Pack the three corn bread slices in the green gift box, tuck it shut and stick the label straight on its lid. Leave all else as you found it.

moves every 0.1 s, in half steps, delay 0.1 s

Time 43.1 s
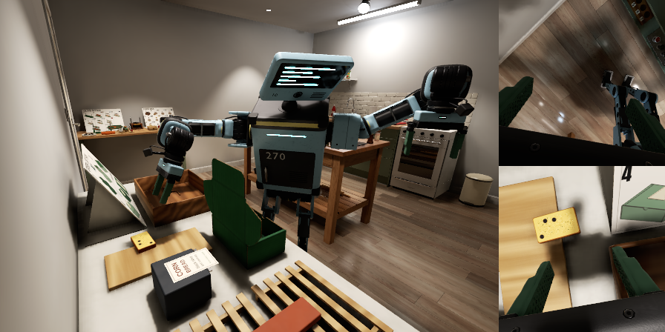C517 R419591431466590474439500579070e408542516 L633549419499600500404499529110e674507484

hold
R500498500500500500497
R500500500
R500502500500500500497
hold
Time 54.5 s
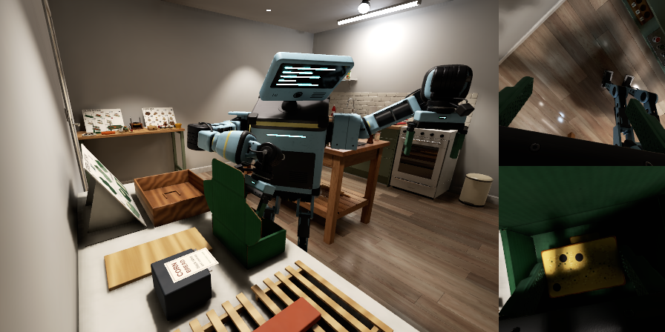C517 R494601415466591475441500581084e450544471 L633549419499600500404499529110e673507484

R488552498
R494540499
R498530500
R498520500500500500520
R500512500
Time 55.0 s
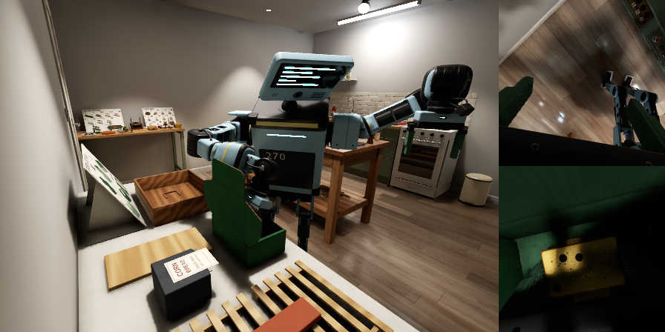C517 R492613415465591476443500582084e449550472 L633549419499600500404499529110e673507484

hold
hold
hold
hold
R502488502
R504472502
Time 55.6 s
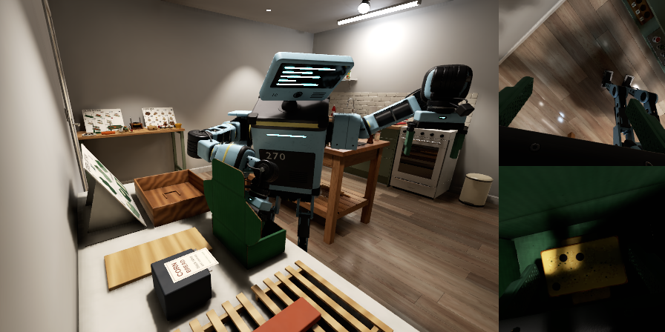C517 R492613415465591476443500582104e449551472 L633549419499600500404499529110e673507484

R507448505
R511430509502496500460e498458502
R510428513504482501460e493452505
R508438517508468501460
R505454521510458501460
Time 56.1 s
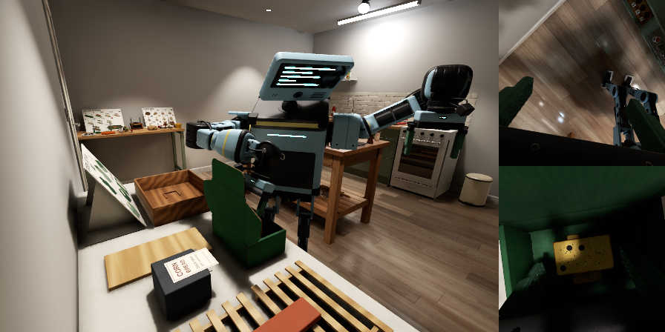C517 R494597417468591474435498576080e448543472 L633549419499600500404499529110e673507484

R503470523512452502460
R503474521512450500472
R503476521512450500500
R505476521512450502500
R505476523512450502500e482480516
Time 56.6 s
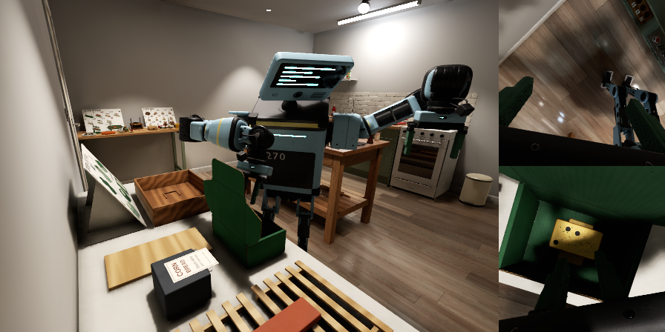C517 R495589423480594471408492538031e441538477 L633549419499600500404499529110e673507484

R503476523512450502500
R503476523512450502500
R503476523512450500500
R503476523512450502500
R503476525512448502500
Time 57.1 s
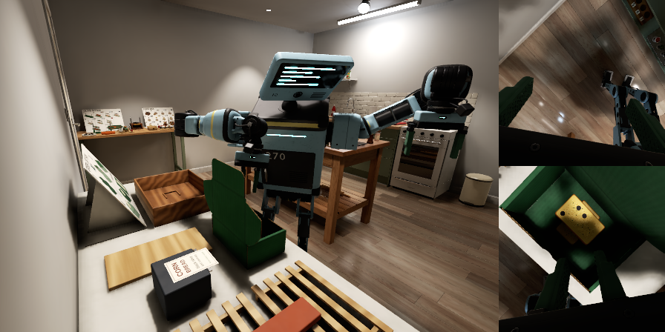C517 R496582429492596475401489490031e435534481 L633549419499600500404499529110e674507484

R503474525512448502500
R503474525512450502500
R503476525512450502500
R503476525514450502500e493492507
R503476525512450502500e497488506
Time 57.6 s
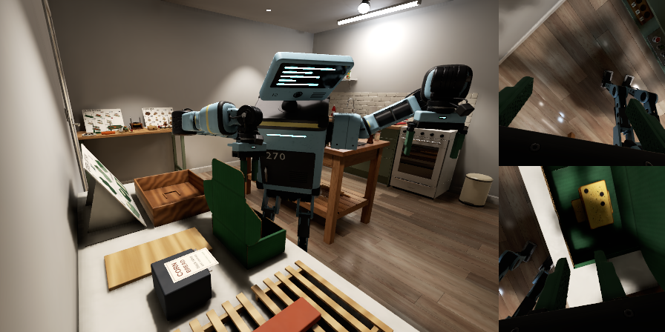C517 R497575436501599484418491443031e432533484 L633549419499600500404499529110e674507484

R503476525512450500500
R501476524512450500500
R499480522510456501500
R500482518508466501500
R502486512506476501500
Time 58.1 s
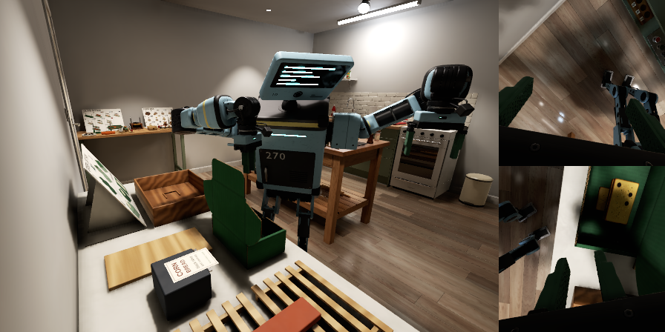C517 R497568443505600496453499412031e432531485 L633549419499600500404499529110e674507484

R501494506504486501500
R500498502502494500500
hold
hold
hold
L504502501500500502500
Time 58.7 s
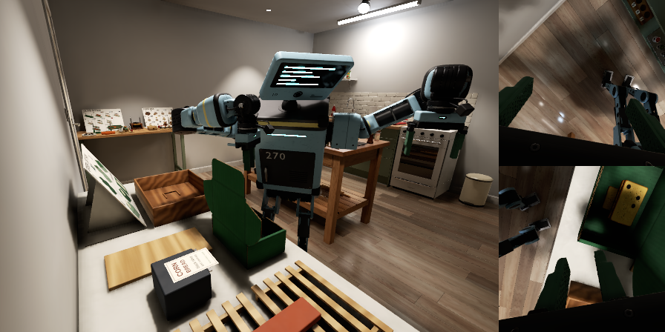C517 R498567444505600498460500409031e432531485 L633549419499600500404499529110e674507484

L508506499499502506500
L514510498499506508500
L518516498500508512500e517528508
L518520498500510516500e521534513
L518526498498512518500e525548509
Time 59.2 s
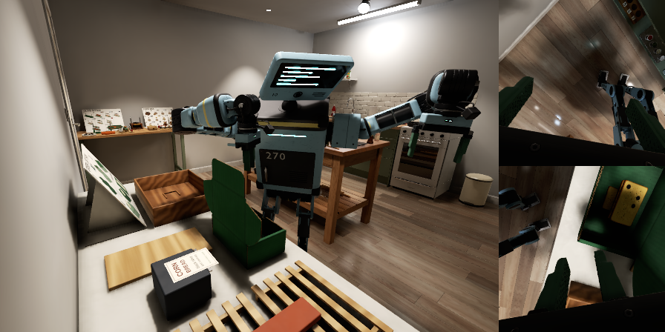C517 R498567444505600498459500409031e432531485 L637551418491600500406492534110e677512485

L515532494497514520500e526558505
L509538491497518524500e524566501
R500500500 L502544488495524526500e521572495
L492546485493528525500
L478550483493532527500
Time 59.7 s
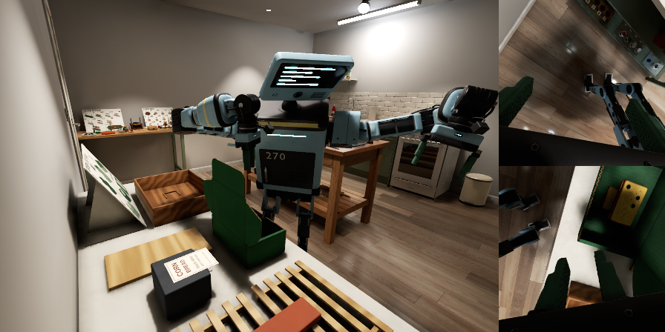C517 R498567444505600498459500409031e432531485 L639561416469595499418474551110e683528486

L462550479491536527500e500582470
L447546475489538527500e493588459
L433542473487542527500e482576451
L421534474485544524500e473564446
L409528474483546524500e463560439
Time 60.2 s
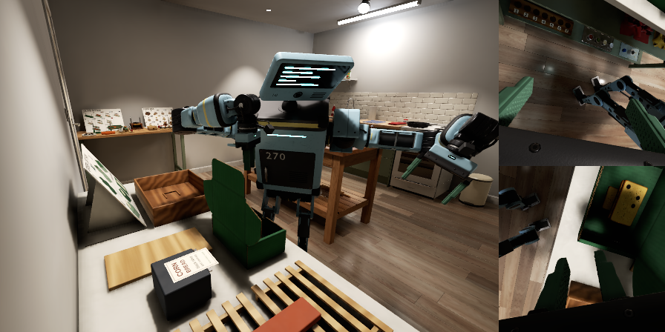C517 R498567444505600498459500409031e432531485 L625574410447584505451464579110e682550476

L400518475481548522500e456550436
L396508479480548518500e450536435
R500500500 L393502484478546515500e448524437
L396498491478544513500e447514441
L404492496478542511500e447506445
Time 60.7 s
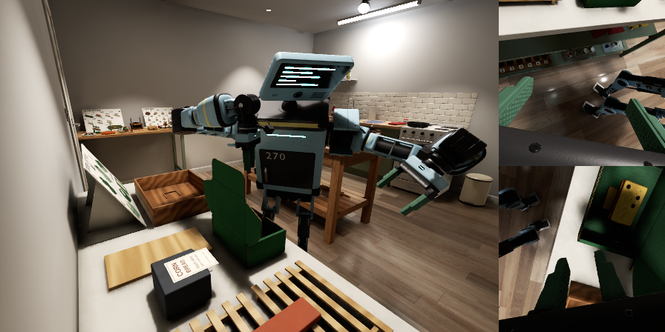C517 R498567444505600498459500409031e432531485 L597577404437576517498476597110e669563458

L411486499481538510500e448498449
L419486502481534506500e451494456
L431486503483530504500e454492462
L443488505485526504500e463490471
L457492505490520503500e473490478
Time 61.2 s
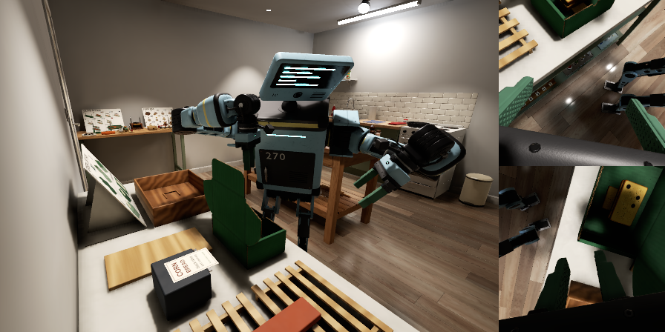C517 R498567444505600498459500409031e432531485 L574573404440576525532495595110e655562445

L469492504492514501500e480492485
L482494502496508501500
L494498501498502502500
hold
hold
